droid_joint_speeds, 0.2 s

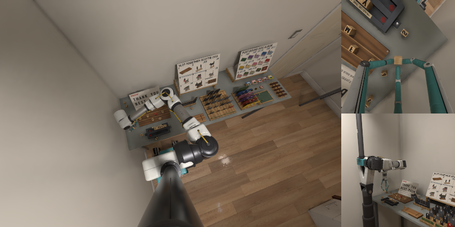R joints 82 -7 -108 95 80 -74 4, 403 234 82, 0 0 -100, -20 98 0, 20, tips 0 -19 199, 15 10 200, -10 6 197. Torso joints 486. Base. Camera 31 -18 1145, 34 -11 -93, -31 -95 0

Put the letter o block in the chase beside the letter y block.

[-0.06, 0.04, 0.07, 0.07, -0.05, -0.06, 1.48, 0.97, 0.000, 0.000, 0.000, 0.000, 0.000, 0.000, 0.000, 0.000, 0.000, -0.006, 0.000, 0.000, 0.00]
